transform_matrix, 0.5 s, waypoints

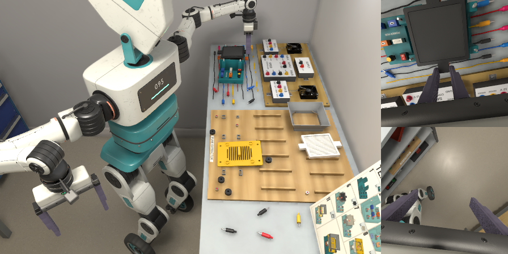R 219 -470 229, 0 0 -100, -40 -92 0, 128. L 132 755 100, 6 -2 -100, -42 90 -5, 25. Base. Camera 764 -647 993, -44 57 -69, 83 56 -6
right matrix: 0.917 -0.399 -0.001 0.219 -0.399 -0.917 0.003 -0.470 -0.002 -0.002 -1.000 0.229; gripper: 0.128
left matrix: -0.903 -0.425 0.064 0.132 -0.427 0.904 -0.021 0.755 -0.049 -0.047 -0.998 0.100; gripper: 0.025
base: 0.000 0.000 0.000

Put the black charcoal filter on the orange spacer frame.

right matrix: 0.919 -0.393 -0.003 0.219 -0.393 -0.919 0.004 -0.470 -0.005 -0.002 -1.000 0.229
left matrix: -0.904 -0.427 0.006 0.131 -0.427 0.904 -0.003 0.756 -0.004 -0.005 -1.000 0.083; gripper: 0.015
